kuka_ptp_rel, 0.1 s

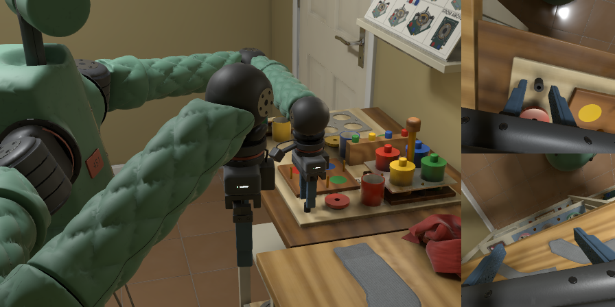R joints 115 86 -85 136 -67 109 -126, 447 -425 1124, 0 0 -100, 0 100 0, 110. L joints 81 43 -83 124 85 -94 92, 609 91 888, 0 0 -100, -20 98 0, 36. Torso joints 578. Base. Camera 437 -1180 1603, 0 91 -42, 100 -1 -4

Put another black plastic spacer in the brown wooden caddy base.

L: PTP_REL {A1 -0.29, A2 0.01, A3 -0.19, A4 -0.04, A5 -0.41, A6 0.20, A7 -0.05}
